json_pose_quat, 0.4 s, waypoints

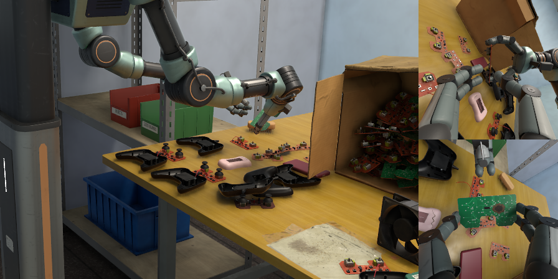R 603 -125 131, 39 66 -64, 83 6 56, 93, tips 0 -57 146, 12 54 146, -12 52 147. L 580 -39 151, 32 -91 -27, -50 -41 76, 20, tips 0 19 145, 12 -17 146, -12 -18 146. Camera -679 -1439 654, 59 74 -31, 79 -62 4
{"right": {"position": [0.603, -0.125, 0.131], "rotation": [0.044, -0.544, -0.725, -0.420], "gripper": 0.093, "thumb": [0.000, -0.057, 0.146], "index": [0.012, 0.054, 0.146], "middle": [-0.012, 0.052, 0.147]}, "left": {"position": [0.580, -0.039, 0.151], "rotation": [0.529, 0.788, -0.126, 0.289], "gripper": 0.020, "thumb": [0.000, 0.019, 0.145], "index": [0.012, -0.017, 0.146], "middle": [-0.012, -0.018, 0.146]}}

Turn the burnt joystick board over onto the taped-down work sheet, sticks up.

{"right": {"position": [0.606, -0.123, 0.131], "rotation": [0.041, -0.531, -0.736, -0.418], "gripper": 0.078, "thumb": [0.000, -0.046, 0.146], "index": [0.012, 0.045, 0.147], "middle": [-0.012, 0.047, 0.148]}, "left": {"rotation": [0.531, 0.786, -0.130, 0.289], "index": [0.012, -0.018, 0.146], "middle": [-0.012, -0.019, 0.146]}}
